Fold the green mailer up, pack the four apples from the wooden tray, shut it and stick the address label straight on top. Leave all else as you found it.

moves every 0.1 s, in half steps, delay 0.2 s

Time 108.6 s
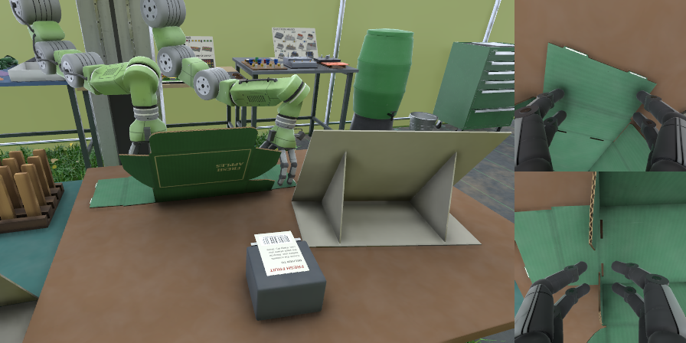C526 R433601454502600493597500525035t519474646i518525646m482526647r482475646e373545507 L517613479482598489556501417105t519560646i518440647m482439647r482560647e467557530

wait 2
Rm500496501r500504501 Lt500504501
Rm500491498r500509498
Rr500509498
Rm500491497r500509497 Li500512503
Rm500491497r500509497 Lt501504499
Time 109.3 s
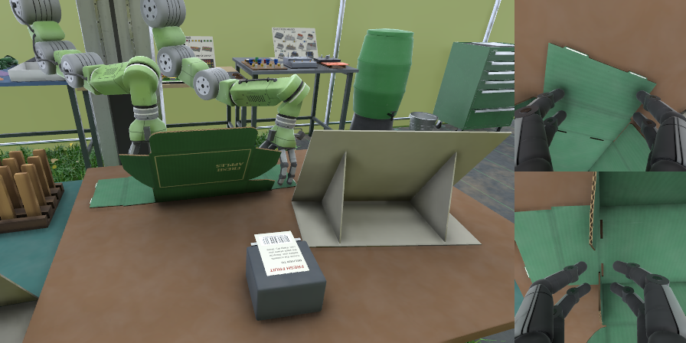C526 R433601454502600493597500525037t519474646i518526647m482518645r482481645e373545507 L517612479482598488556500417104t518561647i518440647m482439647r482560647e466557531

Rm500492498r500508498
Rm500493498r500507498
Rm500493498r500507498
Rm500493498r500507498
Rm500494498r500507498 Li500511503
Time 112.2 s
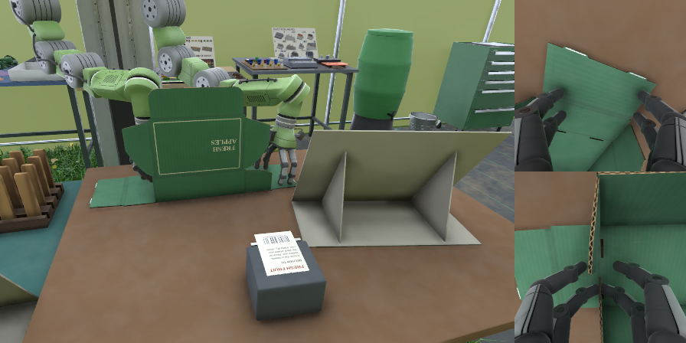C526 R431608461499600505597500525037t519474646i518526647m482507643r482492643e373545507 L517613479482598488556500417106t518561647i518439646m482439647r482560647e466557531

Rt500512498i500491498 Lt501500500
Rt500514496i500491497 Li500511504
Rt500512496i500491497
Rt500511497i500491497
Rt500511497i500492497 Li500511503
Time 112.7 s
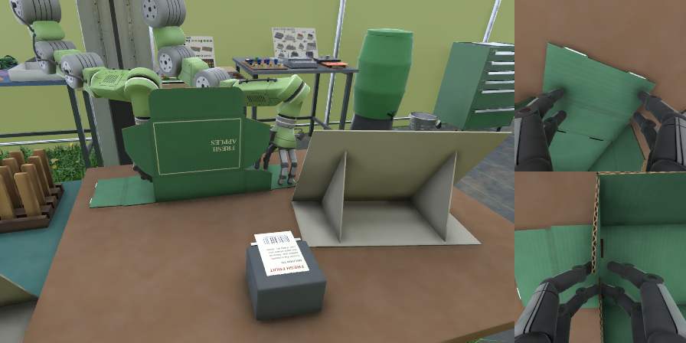C526 R431608461499600505597500525008t519491644i518515644m482507643r482492643e373545507 L517612479482598488556500417106t519561647i518439647m482439647r482560647e467557530

hold
Rt500510496i500492496
Rt499511495
Rt499511495
Ri500490496
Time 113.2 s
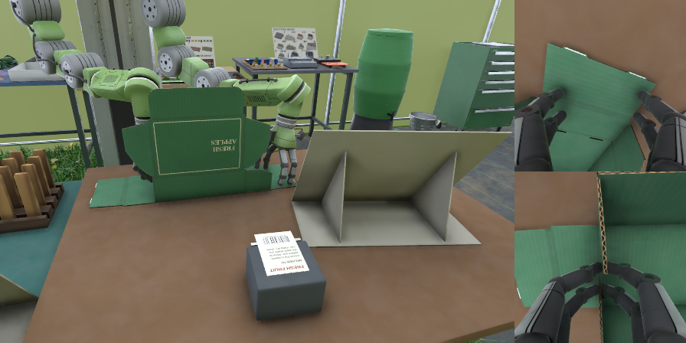C526 R431608461499600505597500525000t519498643i518513643m482507643r482492643e373545507 L517612479482598489556501417106t519561646i518439647m482439647r482560647e467557530

Rt500509496i500491497 Li500511502
Rt500508496i500490496 Lt500500501
R504510499498500500500
R504518499
R504524499496500499500
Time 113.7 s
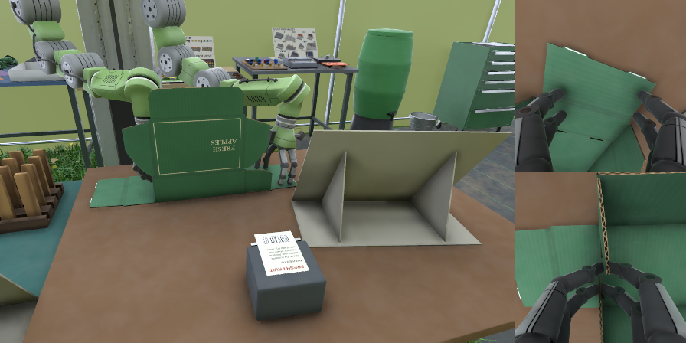C526 R431608460499600504597500525000t518500643i518514644m482507643r482492643e373545507 L517612479482598488556500417106t519561647i518439647m482439647r482560647e466557530

R502528498496500499500 Lt500499500
R502532500496500499500
R502532500496500501500
R510524503 Lt501499501
R515516508
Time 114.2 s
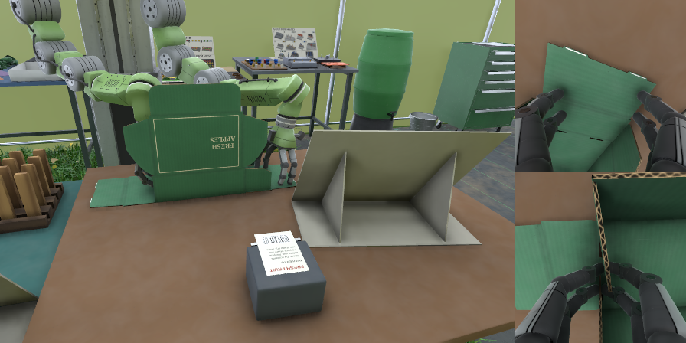C526 R432613459500600500597500525000t518501643i518515643m482507643r482492643e373548508 L517613479482598488556500417106t518561647i518439646m482439647r482560647e466557530

R521512511
R523512511i500492497m500496499r500507498 Lt500498500
R519514508m500497499r500508497
R515516506
R512516503i500491497 Li500511503
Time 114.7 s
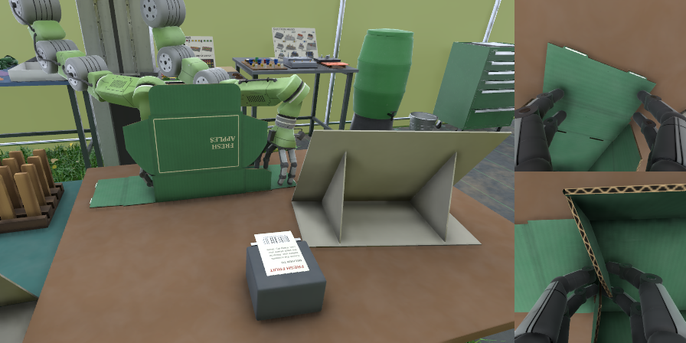C526 R436614461500600500597501525000t518500643i518515644m482505642r482490644e376547508 L517613479482598488556500417106t519561646i518439646m482439647r482560647e466557530

R508516503
R508516503 Lt500497501
L492538501
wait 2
R506516503
R506520503i500495499r500507498 Lt500496501
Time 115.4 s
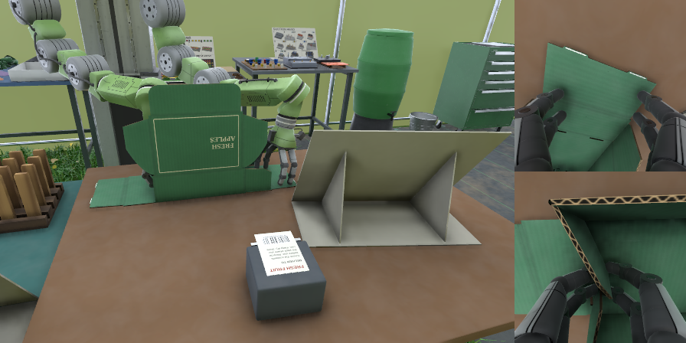C526 R436614461500600499597500525000t518500643i518514643m482505642r482490643e377547508 L517613479482598488556500417106t518562646i518439646m482439647r482560647e467557530

R506524503
R506526503
hold
Li500510504
L492540501
Lt500495501
Li500510503
hold
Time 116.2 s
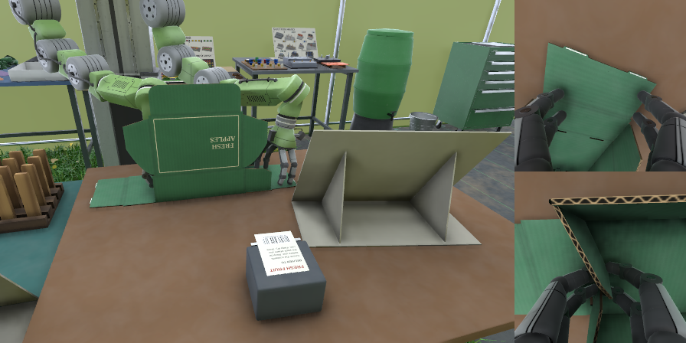C526 R436614461500600500597500526000t518500643i518514643m482505642r482490643e377547507 L517612479482598489556501417106t518561646i518439647m482439647r482560647e467557530

hold
R504526501 L488540500t500495501 B499501500
R502526500 L486540498 B499502500
R500526498 L486540498 B499503500
R500526498 L484540498t500494501i500509502 B498503500
R499526496 L482540496 B497504500
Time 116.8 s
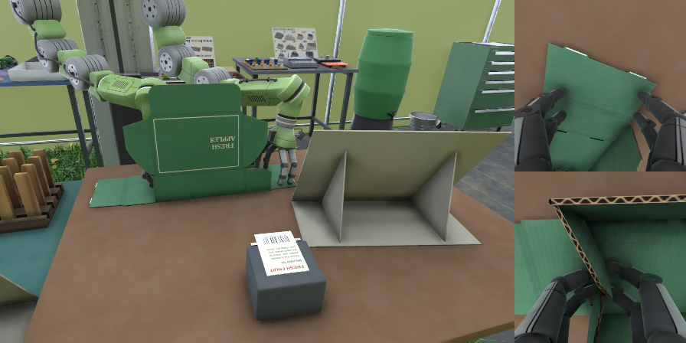C526 R436614461500600500597500526000t518500643i518514643m482505642r482490643e377547508 L517612479482598489556501417106t519562646i518440647m482439647r482560647e467557530

R497526496 L481540494 B497505500
R495526495 L481540494 B497506500
R493526493 L479540491t500493502 B497507500
R491526493 L477540491 B496507500
R491526491 L475540491 B496508500
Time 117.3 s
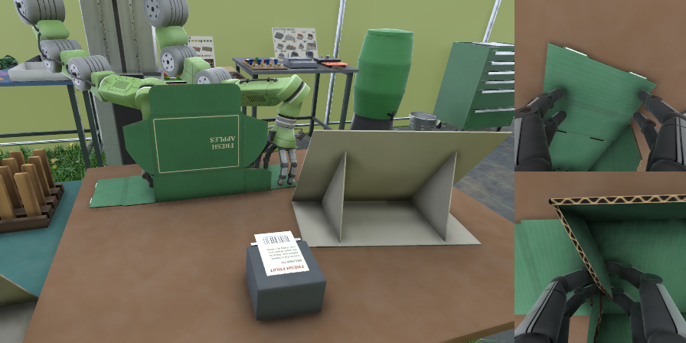C526 R436614461500600500597500526000t518500643i518514643m482505642r482490643e378547509 L517613479482598488556500417106t519561647i518439646m482439647r482560647e468558532

R489526491 L475540489 B495508500
R487526490 L473540489 B495509501
R487526488 L471540486 B494510501
R485526488 L471540486i500509503 B494511500
R485526488 L471540486t500493501 B494511500
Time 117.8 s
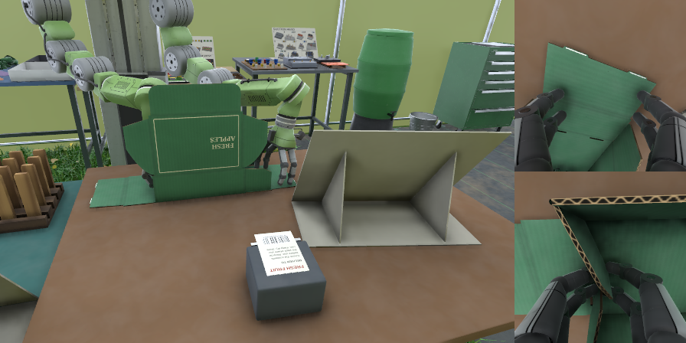C526 R436614461500600500597500526000t518500643i518514643m482505642r482490643e380548511 L517612479482598488556500417106t519561647i518439646m482439647r482560647e470558534

R485526488 L470540486 B494511500
R484526486 L468540486 B493512501
R482526486 L466540486t499494500 B493513500
R482526486 L466540486 B493513500
R482526486 L466540484 B493513500
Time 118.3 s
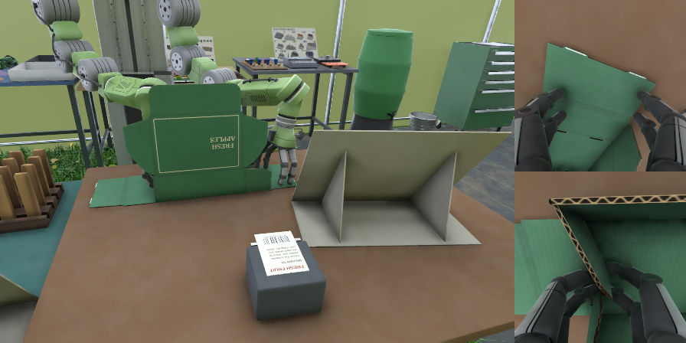C526 R436614461500600500597500526000t518500643i518514643m482505642r482490643e382549514 L517612479482598488556500417106t518561647i518439646m482439647r482560647e473559538

R480526483 L464540481t500494501 B492514501
R478526483 L464540481 B492514501
R478526483 L464540483 B492514500
R478526483 L462540483 B492515500
R478526483 L462540481 B492515500
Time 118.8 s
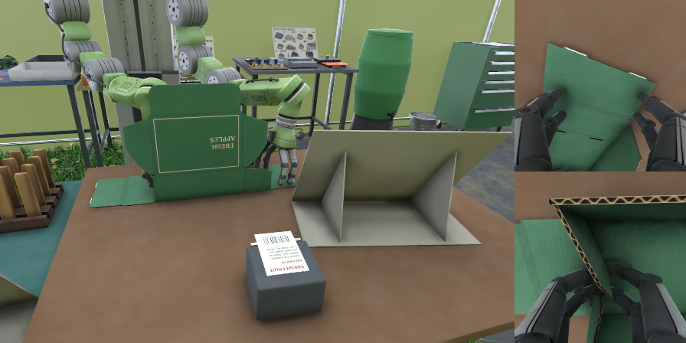C526 R436614461500600499597500526000t518500643i518514643m482505642r482490643e385550517 L517613479482598488556501417105t518561646i518439646m482439647r482560647e476559541

R478526481 L462540481 B491515501
R476526481 L462540481 B491515501
R476526481 L460540481 B491516500
R476526483 L462540481t501494502 B492516500
R476526483 L462540481 B491516500
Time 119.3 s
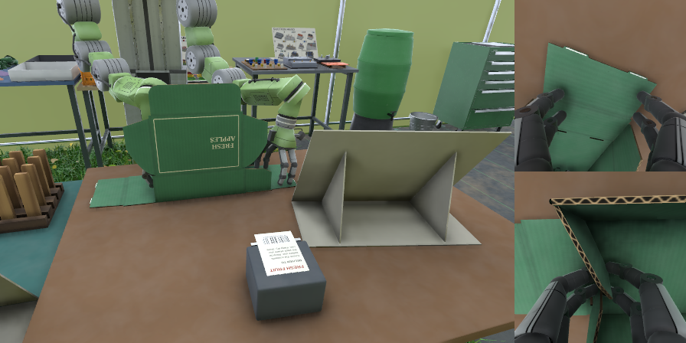C526 R436614461500600499597500526000t518500643i518514643m482505642r482490643e389551521 L517613479482598488556501417105t518561646i518440646m482439647r482560647e481559545

R476526481 L460540481i500509503 B491516501
R476526481 L460540483t501495501 B491516501
R476526483 L462540483 B491516501
R478526483 L462542481 B491516500
R478526483 L464542483 B492516500
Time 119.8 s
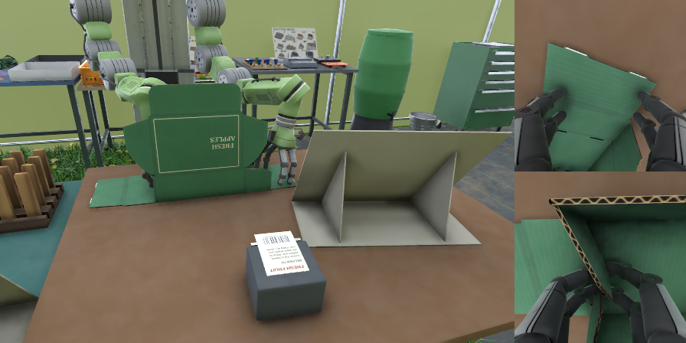C526 R437614461500600499597500526000t518500643i518514643m482505642r482490643e394551524 L517612479481598488556500417105t518561647i518439647m482439647r482560647e485559549

R478526483 L464542483t501495501 B492515500
R478526483 L464542483 B491515501
R478526483 L464542483 B491515501
R480526485 L464542485 B492515500
R480526485 L466542486t501496501 B492515500
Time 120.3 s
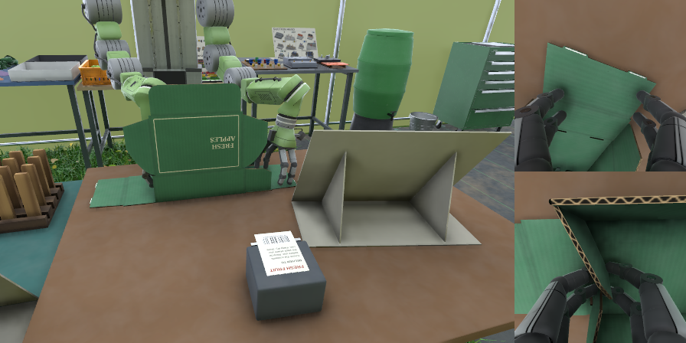C526 R437614461500600499597500526000t518500643i518514643m482505642r482490643e398550527 L517612479481597488555500417105t519561647i518439647m482439647r482560647e490559552

R482526486 L466542486 B492514501
R482526486 L468542486498498504500t500496500 B492514501
R483526488 L469542488 B493513500
R483526488 L469542488 B493513500
R485526488 L471540488i500508503 B493512500
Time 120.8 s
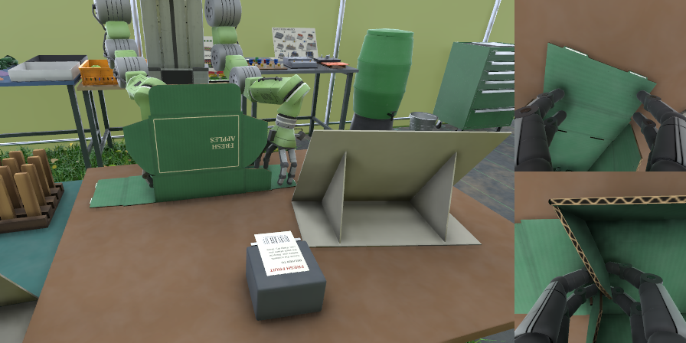C526 R437614461500600499597500526000t518500643i518514643m482505642r482490643e402550529 L517612479481597488556501417105t518561646i518440647m482439647r482560647e495558554

R485526490 L471540490 B493512501
R487526490 L471540490t501496501 B494511500
R487526492 L473540493 B494511500
R489526493 L475540493 B494510500
R489526493502502498500 L475540493i500507502 B495510501
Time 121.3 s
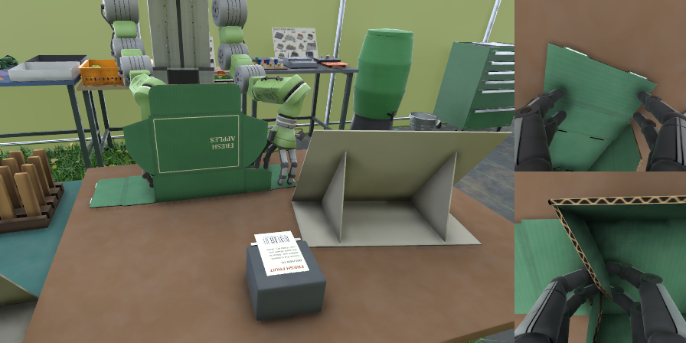C526 R437614461500600499597501526000t518500643i518514643m482505642r482490643e405549531 L517612479481597488555501417105t518561646i518440647m482439647r482560647e498557556

R491526495 L476540495 B495509501
R493526495 L478540495496498501500 B495508500
R495526495 L480540495t501495502 B496508500
R494526497 L482540498 B496507500
R496526498 L484540498i500506503 B497506500
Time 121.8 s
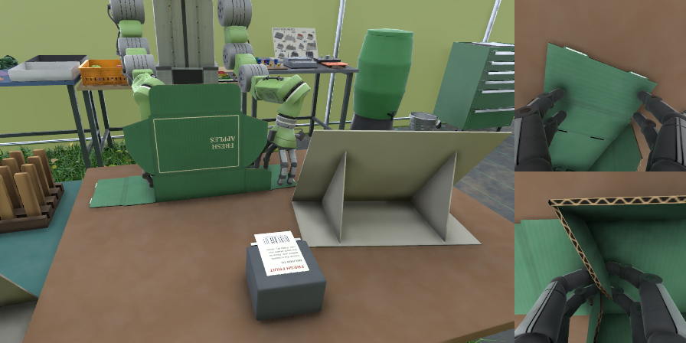C526 R437614461500600499597500526000t518500643i518514643m482505642r482490643e408548532 L517612479481597488555500417105t519562646i518440646m482439647r482560647e501557558

R498526500 L484542500 B497505500
R500526502 L486542500t500495501 B498505500
R502526502 L488542502 B498504500
R502526502 L487542504 B498503500
R504526502502500500500 L489542505t500496500 B498502501
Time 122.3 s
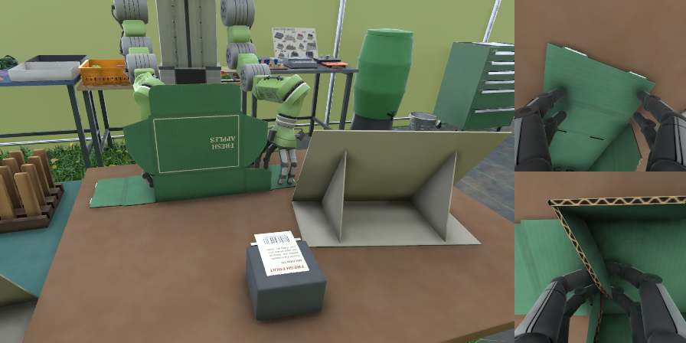C526 R437614461500600499597500526000t518500643i518514643m482505642r482490643e409548532 L517612479481597487556500417105t518560647i518439647m482439647r482560647e503557558

L491542505 B499502500
L491542507
R507528507 Lt501496501
R507530507
R507532507
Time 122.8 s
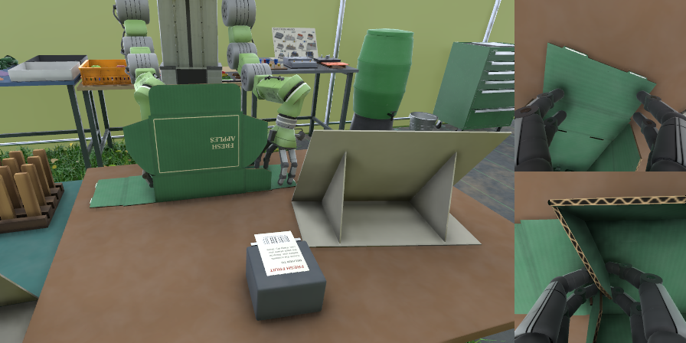C526 R437614461500600499597500526000t518500643i518514643m482505642r482490643e410547533 L517612479481597488556501417105t518561647i518439647m482439647r482560647e503556558

hold
Li500506502
hold
R509534507
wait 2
L493482521500490500500t500494500i500506501m500503500r500498500
L490428543502480498500t500490500i500510501m500509500r500492500
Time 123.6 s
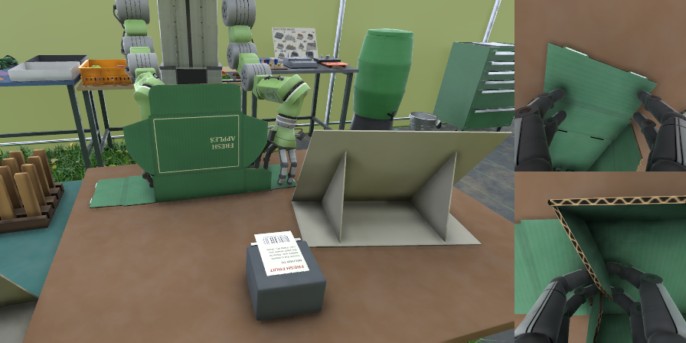C526 R437614461500600499597500526000t518500643i518514643m482505642r482490643e410547532 L517612480481597488556501417104t519562647i518442647m482439647r482560647e503556558

L485408567503466494500t500489500i500509499m500512500r500489500
R503532510 L476434594507456491500t500492500i500502499m500510500r500489500
R503530510 L471464599509452491500i500503499m500505500r500496500
Ri500497500 L473486583509454493500t500502500i500501500m500501500
Rr500504499 L475530539506468497500t500495500i500520499m500518499r500483499
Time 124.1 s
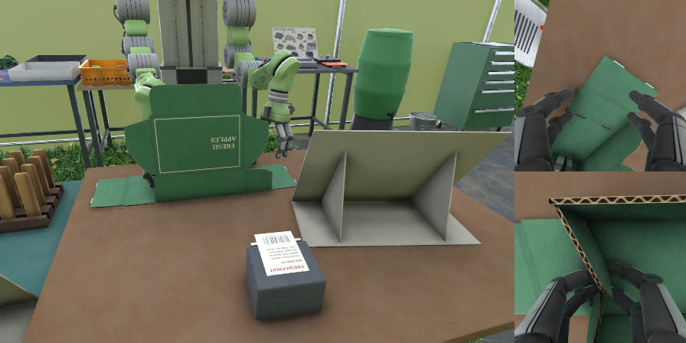C526 R437614461500600499597500526000t518500642i518515643m482506642r482490643e410547532 L513597498491599487578499437082t519548647i518450647m482451647r482549647e495556576

L481566494506484499500t500481498i500536494m500535494r500465494
R505530509 L503560462t500499500i500499500m500499500r500500499
Rt500506497 L525528447502496500500t500505500i500486501r500512501
L524516439498490500500m500476502
L506520436498480500500m500485500
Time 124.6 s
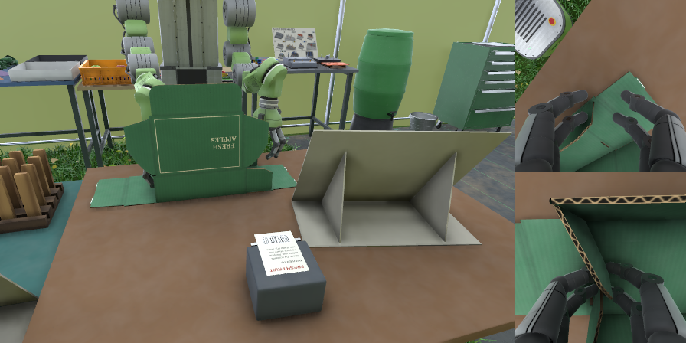C526 R437614461500600499597500526000t518500642i518515643m482506642r482490643e410547532 L513606496494599490587500451071t519546647i518458647m482458647r482542647e494559576

L487524442498466500500m500491500
L474520450498456500500
L456512462498448500500
L445504471498444498500m500500499
L446502481500446498500m500501500
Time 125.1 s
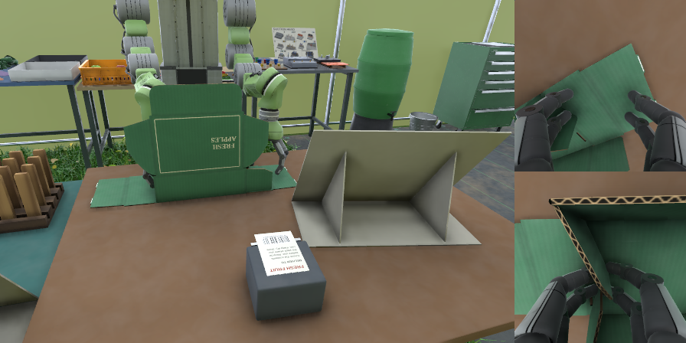C526 R437614461500600499597500526000t518500642i518515643m482506642r482490643e410547533 L508610484497599488598500479079t519548647i518453647m482447647r482547647e494557566

L453500488500452500500m500502500
L455502492500462502500m500503500
L450502498500474500500m500504500
L449502506500480500500m500504500
L452500514500482500500
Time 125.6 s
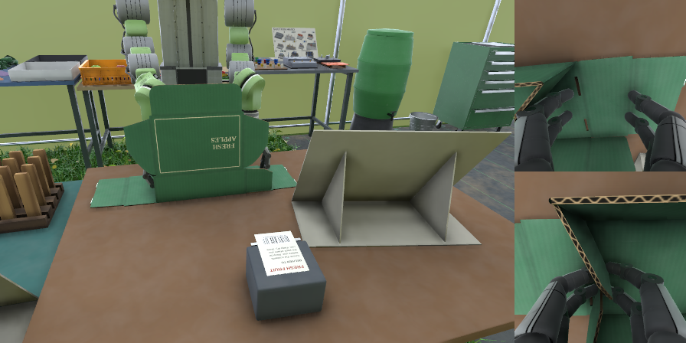C526 R437614461500600499597500526000t518500642i518515643m482506642r482490643e410547533 L494611481503599488598500519078t519548647i518453647m482450646r482547647e488555564

L459500523500484500500i500499499
L477498523500490500500
L537498511500516500500
L601498497500540502500
R503530508 L636496489501536506500i500499500
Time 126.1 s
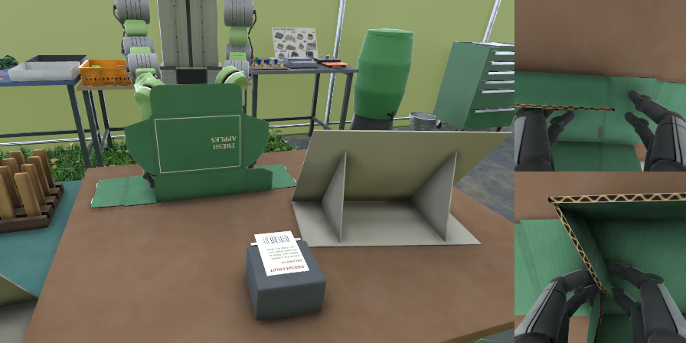C526 R437614461500600499597500526000t518500642i518515643m482506642r482490643e410547532 L493610485503599488598500520080t519548647i518452646m482452647r482547647e486556569

L638492489503512510500
L630482492504472515500i500500501
L618478489505438521500
L597478464507418525500
Re501510506 L571486434509412525500i500501500e564440425
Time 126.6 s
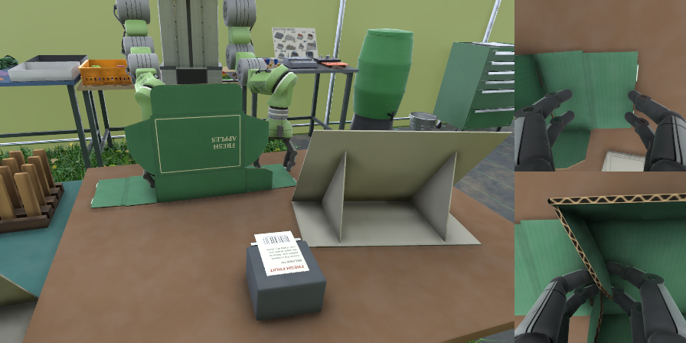C526 R437614461500600499597500526000t518500642i518515642m482506642r482490643e410547533 L523607483492599490595511530080t519548647i518452647m482452647r482547647e502550561

Re501508506 L532492409507418523500e549440416
L492502404505428521500
L444514430502448514500
R503528508 L415524471501468506500
Re501508504 L435524520500486498500e457556537
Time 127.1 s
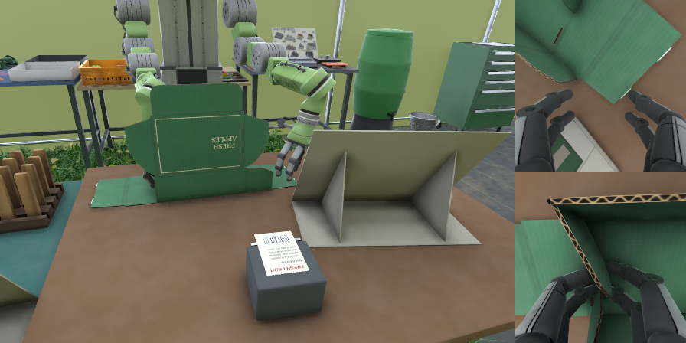C526 R437614461500600500596500526000t518500642i518515642m482506642r482490643e410547533 L528605463479597487552522582079t519548647i518452647m482452647r482547647e512535542

L473512551501498492500e468560558
Re499516504 L486512561502510482500
L477514556504520470500
L464516544505532464500
L456510529505544464500i500502500
